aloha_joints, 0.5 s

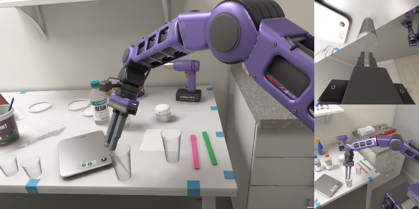R joints -40 58 6 56 28 75 70, 397 522 137, -43 31 -85, -59 -81 1, 12. Torso joints 71. Camera -146 278 532, 88 17 -44, 15 -99 -8
[-0.700, 1.010, 0.100, 0.985, 0.487, 1.300, 1.225, 0.15, 0.071]

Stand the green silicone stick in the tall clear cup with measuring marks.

[-0.702, 1.013, 0.098, 0.986, 0.484, 1.298, 1.226, 0.45, 0.071]
